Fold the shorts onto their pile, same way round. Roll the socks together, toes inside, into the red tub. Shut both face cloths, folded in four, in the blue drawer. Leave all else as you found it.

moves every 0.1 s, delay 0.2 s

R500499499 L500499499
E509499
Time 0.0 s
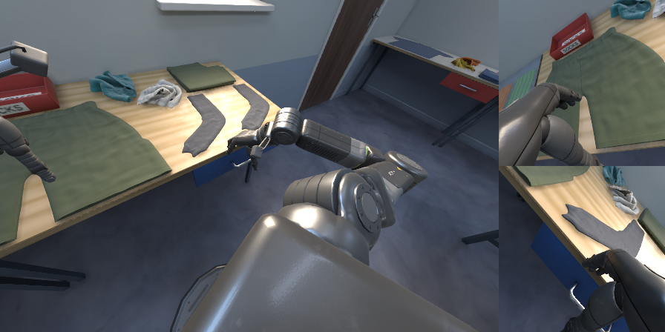C552 R508612345500600500418500557096t515488623i521606624m504606625r487607622l472604602e603575310 L410570298500600500582500443096t515512623i521394624m504394625r487393622l472396602e396539214 E445547

E533496
E566492
E599488
E624485
E636483
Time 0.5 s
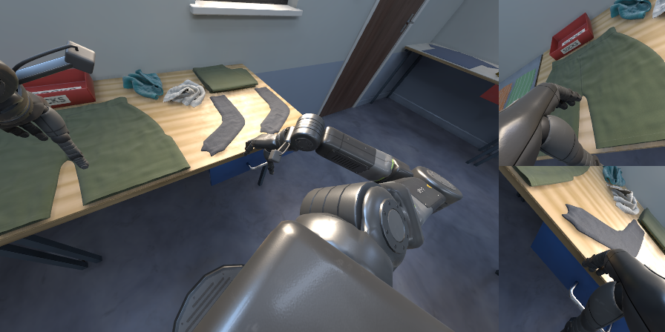C552 R527612342500600500429500570096t515488623i521606624m504606625r487607622l472604602e615575292 L423569312500600500571500430096t515512623i521394624m504394625r487393622l472396602e395539231 E454546

E633484
E615486
E585490
hold
hold
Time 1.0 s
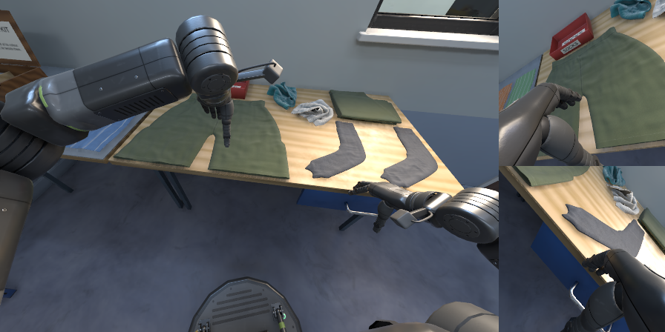C550 R592613299500600500488500599096t515488623i521606624m504606625r487607622l472604602e629576205 L491570341500600500512500401096t515512623i521394624m504394625r487393622l472396602e419540295 E493541

hold
hold
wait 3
E505498
E524491
E555480
